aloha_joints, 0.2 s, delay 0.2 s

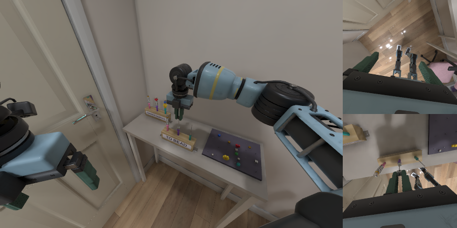R joints 121 25 -90 70 -87 94 -93, 612 -171 991, 0 0 -100, -67 -74 0, 11. L joints 154 44 -99 130 123 -87 83, 329 159 1097, 0 0 -100, 0 -100 0, 110. Torso joints 416. Base. Camera 193 -23 1338, 78 -20 -60, -25 -97 0
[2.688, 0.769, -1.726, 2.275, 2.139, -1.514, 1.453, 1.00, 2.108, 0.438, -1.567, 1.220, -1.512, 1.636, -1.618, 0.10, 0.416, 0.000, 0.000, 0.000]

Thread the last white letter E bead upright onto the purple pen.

[2.688, 0.769, -1.726, 2.276, 2.139, -1.514, 1.453, 1.00, 2.101, 0.442, -1.569, 1.225, -1.515, 1.629, -1.608, 0.07, 0.416, 0.000, 0.000, 0.000]
